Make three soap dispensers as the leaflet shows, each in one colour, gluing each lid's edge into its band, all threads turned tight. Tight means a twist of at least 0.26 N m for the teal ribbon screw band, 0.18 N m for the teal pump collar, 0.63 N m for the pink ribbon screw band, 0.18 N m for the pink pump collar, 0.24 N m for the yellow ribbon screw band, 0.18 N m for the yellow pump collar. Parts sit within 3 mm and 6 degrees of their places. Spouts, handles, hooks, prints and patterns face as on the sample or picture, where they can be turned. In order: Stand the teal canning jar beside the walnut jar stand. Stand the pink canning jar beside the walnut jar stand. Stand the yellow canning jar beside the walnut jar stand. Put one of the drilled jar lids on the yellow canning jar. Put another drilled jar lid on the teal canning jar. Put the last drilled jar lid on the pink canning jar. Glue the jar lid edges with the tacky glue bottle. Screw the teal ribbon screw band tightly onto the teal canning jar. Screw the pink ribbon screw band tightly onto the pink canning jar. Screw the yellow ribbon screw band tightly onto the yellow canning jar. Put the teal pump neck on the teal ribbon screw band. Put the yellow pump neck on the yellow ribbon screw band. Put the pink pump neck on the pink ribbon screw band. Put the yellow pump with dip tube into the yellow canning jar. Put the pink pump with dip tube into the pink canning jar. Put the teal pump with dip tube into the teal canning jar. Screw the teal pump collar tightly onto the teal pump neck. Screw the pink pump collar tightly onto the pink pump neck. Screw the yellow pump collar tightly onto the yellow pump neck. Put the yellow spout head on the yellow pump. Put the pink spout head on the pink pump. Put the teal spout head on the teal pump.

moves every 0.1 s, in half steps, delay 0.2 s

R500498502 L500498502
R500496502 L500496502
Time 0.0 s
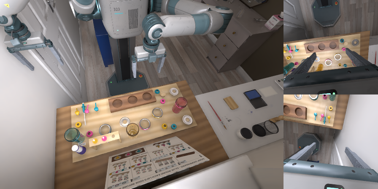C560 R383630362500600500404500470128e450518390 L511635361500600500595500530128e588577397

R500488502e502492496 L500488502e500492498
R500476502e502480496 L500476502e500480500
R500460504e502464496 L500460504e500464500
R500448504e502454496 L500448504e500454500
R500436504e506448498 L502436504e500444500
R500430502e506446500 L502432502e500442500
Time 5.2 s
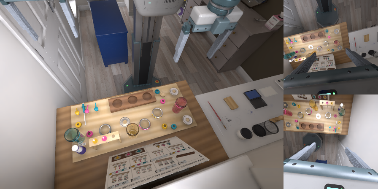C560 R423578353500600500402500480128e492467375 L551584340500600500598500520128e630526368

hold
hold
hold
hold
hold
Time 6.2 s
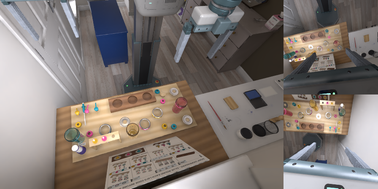C560 R423578354500600500402500480128e493467375 L551584340499600500598501521128e630526368

L463508529513488520500e506514500
L455508533517484524500e510514502
L445506542521478529500e512522502
L437504546525474533500e518528503
L427498552529470537500e518530503
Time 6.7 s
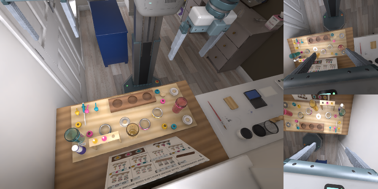C560 R423578354500600500402500480128e493466375 L544586345488599507595510528128e632528369

L421490554533466539500e518532503
L415482554539462543500e522536505
L413470554545456545500e522544505
L411458550553452547500e524544507
L409444545559448546500e524550507
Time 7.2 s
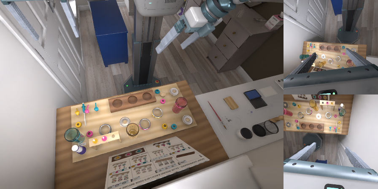C560 R423578354500600500402500480128e493467375 L529585354460589522582524552128e635533369

L413432534567444546500e526552509
L417420522573440546500e526550511
L426410506579438546500e530552515
L436404486587436546500e532556517
L449402463593434545500e530560517
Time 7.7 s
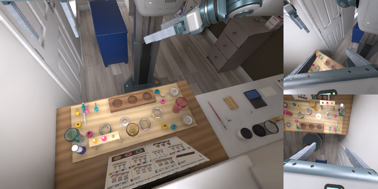C560 R423578354500600500402500480128e493466375 L511573362425558532548514587128e640541371

L464404441601434545500e531562519
L480414419607432543500
L499428398611432543500
L517446381615432541500
L536472367619432541500
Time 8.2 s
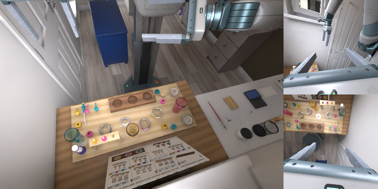C560 R423578354500600500402500480128e493467375 L503555352402514516509459591128e646550374

L554500360621434541500
L572532356623434539500
L586566360623434539500
L598598369623432537500
L607626387621432535500
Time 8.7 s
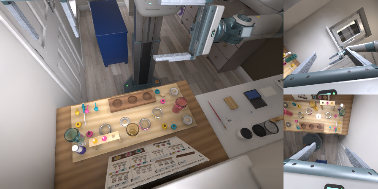C560 R423578354500600500402500480128e493467375 L511552324405493470498405530128e652561380

L617652409621432533500
L622672437617432531500
L625690464615430527500
L624698495611430521500
L623700525607432517500
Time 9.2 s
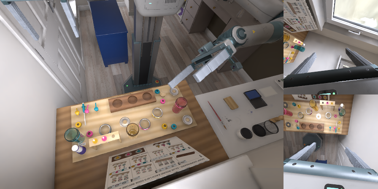C560 R423578354500600500402500480128e493467375 L534580304428515432526415453128e658571387

L619696551600434513500
L616690577596436509500
L611676597590438503500
L605660615586440500500
L598644625580444496500
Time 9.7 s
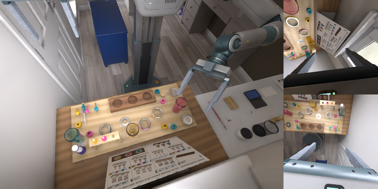C560 R423578354500600500402500480128e493467375 L558619310457559432563466430128e662579395

L590624634574448492500
L582606636568452490500e509522524
L578586634562456486500e509520524
L570570628556462486500e507520522
L561556620550468485500e507514518
